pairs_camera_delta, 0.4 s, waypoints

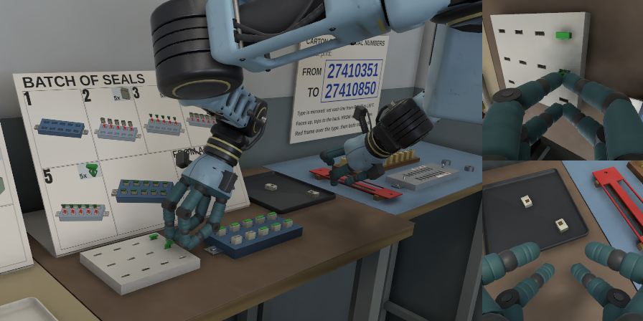R 204 25 1086, -35 40 85, 92 -4 40, 37, tips 19 -26 111, 19 27 111, -19 17 131, -19 -17 131. L -94 119 839, -43 90 -10, 59 36 72, 0, tips 18 7 131, 19 -8 132, -19 -6 130, -19 6 131. Base. Camera 394, 8 -96 -27

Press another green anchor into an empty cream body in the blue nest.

R: position x=+0 y=+0 z=+0 grip=-1 thumb thumb_x=+0 thumb_y=+0 thumb_z=+0 index index_x=+0 index_y=-1 index_z=-1 middle middle_x=+0 middle_y=+0 middle_z=+0 ring ring_x=+0 ring_y=+0 ring_z=+0 | L: position x=+16 y=-24 z=+0 rotation rx=+2.4 ry=+0.9 rz=-2.6 thumb thumb_x=+0 thumb_y=-8 thumb_z=-4 index index_x=+0 index_y=+14 index_z=-7 middle middle_x=+0 middle_y=+12 middle_z=-6 ring ring_x=+0 ring_y=-12 ring_z=-6 | base forward=+0 left=+0 turn_left=+0.0
